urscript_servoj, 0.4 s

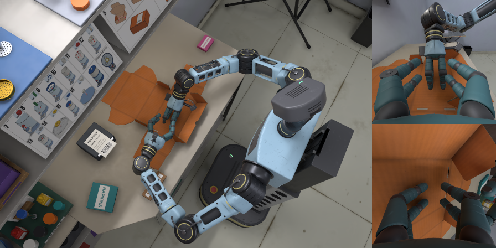R joints 55 20 -62 86 79 -70 -40, 481 65 27, -3 61 -79, -5 79 61, 23, tips 18 -19 131, 19 20 131, -19 20 131, -19 -19 131. L joints 31 53 -40 95 138 -59 1, 481 108 115, 7 -98 -16, -99 -6 -8, 50, tips 19 33 131, 19 -33 131, -19 -33 131, -19 31 131. Torso joints 677. Base. Camera 225 529 1491, 12 -31 -94, -88 -48 5
servoj([0.9570, 0.3480, -1.0824, 1.5081, 1.3865, -1.2232, -0.7056]) # right
rq_move(202) # right
set_thumb([0.018, -0.019, 0.131]) # right
set_index([0.019, 0.020, 0.131]) # right
set_middle([-0.019, 0.020, 0.131]) # right
set_ring([-0.019, -0.019, 0.131]) # right
servoj([0.5486, 0.9165, -0.6987, 1.6586, 2.4010, -1.0304, 0.0254]) # left
rq_move(141) # left
set_thumb([0.019, 0.033, 0.131]) # left
set_index([0.019, -0.033, 0.131]) # left
set_middle([-0.019, -0.033, 0.131]) # left
set_ring([-0.019, 0.031, 0.131]) # left
set_torso([0.677])
set_base([0.000, 0.000, 0.0000])

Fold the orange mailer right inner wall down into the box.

servoj([0.9473, 0.3472, -1.0882, 1.5009, 1.3826, -1.2171, -0.7108]) # right
rq_move(163) # right
set_thumb([0.019, -0.036, 0.133]) # right
set_index([0.019, 0.021, 0.131]) # right
set_middle([-0.019, 0.021, 0.131]) # right
set_ring([-0.019, -0.035, 0.133]) # right
servoj([0.7889, 0.7284, -0.7947, 1.2810, 2.4116, -1.1313, 0.4025]) # left
rq_move(139) # left
set_thumb([0.019, 0.034, 0.131]) # left
set_index([0.019, -0.034, 0.131]) # left
set_middle([-0.019, -0.034, 0.131]) # left
set_ring([-0.019, 0.033, 0.131]) # left
